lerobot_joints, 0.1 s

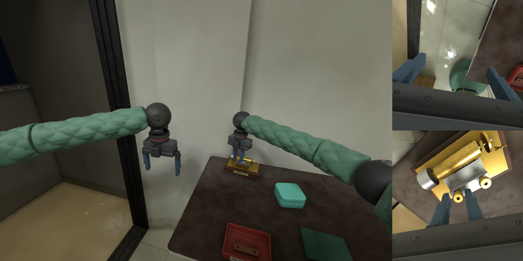R joints 85 12 -84 63 84 -91 76, 965 40 832, 0 0 -100, -43 -90 0, 27. L joints 89 63 -81 122 94 -97 60, 644 302 934, 0 0 -100, 0 -100 0, 110. Torso joints 533. Camera 153 30 1328, 88 26 -40, 28 -96 0
{"right_j1.pos": 85.0, "right_j2.pos": 12.3, "right_j3.pos": -84.5, "right_j4.pos": 62.5, "right_j5.pos": 83.5, "right_j6.pos": -91.3, "right_j7.pos": 75.6, "right_grip.pos": 24, "left_j1.pos": 89.0, "left_j2.pos": 62.8, "left_j3.pos": -80.7, "left_j4.pos": 122.2, "left_j5.pos": 93.6, "left_j6.pos": -97.2, "left_j7.pos": 59.5, "left_grip.pos": 100, "t1.pos": 533.3}

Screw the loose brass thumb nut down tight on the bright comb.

{"right_j1.pos": 85.6, "right_j2.pos": 12.3, "right_j3.pos": -85.6, "right_j4.pos": 62.5, "right_j5.pos": 84.3, "right_j6.pos": -90.8, "right_j7.pos": 48.3, "right_grip.pos": 24, "left_j1.pos": 89.0, "left_j2.pos": 62.8, "left_j3.pos": -80.7, "left_j4.pos": 122.2, "left_j5.pos": 93.6, "left_j6.pos": -97.2, "left_j7.pos": 59.6, "left_grip.pos": 100, "t1.pos": 533.3}
